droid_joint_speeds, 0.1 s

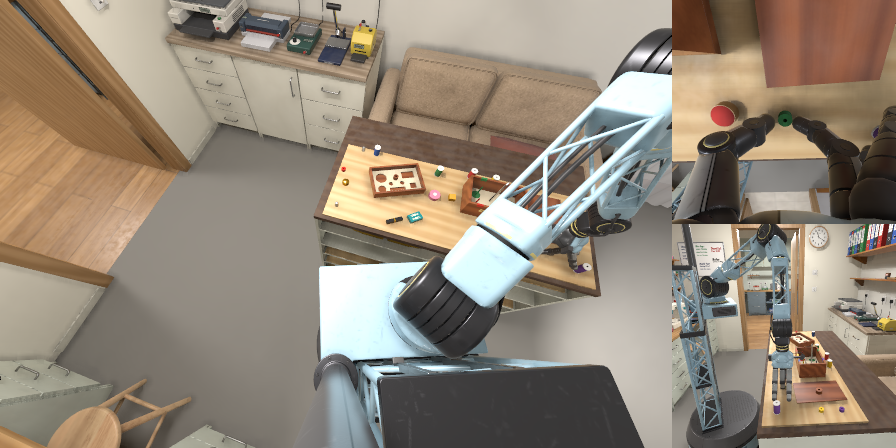R joints 47 57 -28 106 52 30 5, 295 -586 37, 0 0 -100, -42 -91 0, 23, tips 0 -24 176, 30 125 157, 0 22 178, -30 122 159. Torso joints 662. Camera 1 200 951, 43 -2 -90, -5 -100 0

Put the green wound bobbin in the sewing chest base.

[-0.01, 0.02, 0.00, -0.01, -0.01, 0.01, 0.01, 0.91, 0.000, 0.012, 0.000, 0.000, 0.000, 0.000, 0.000, -0.013, 0.001, 0.000, 0.000, 0.000, 0.000]
